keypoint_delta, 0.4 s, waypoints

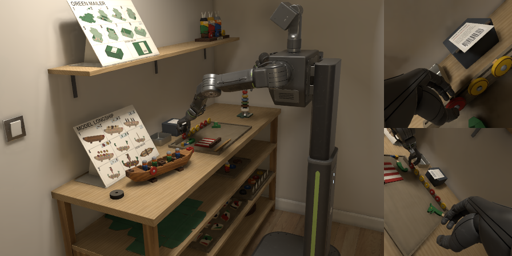R 323 480 2225, 0 100 0, -97 0 25, 18, tips 12 24 105, 20 54 105, 5 55 105, -8 34 55, -18 33 50. L -72 678 2038, -4 100 2, 88 4 -48, 20, tips 12 -23 104, 20 -55 105, 5 -56 105, -8 -34 55, -18 -33 50. Base. Camera 1574, -1 30 95, 100 4 0

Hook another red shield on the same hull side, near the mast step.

R500500500504500499496500501t500500500i500500501m500500500r500500500l500500500 L500500500488500507512501494t500493500i500506500m500508500r500500499l500500500 B500500500
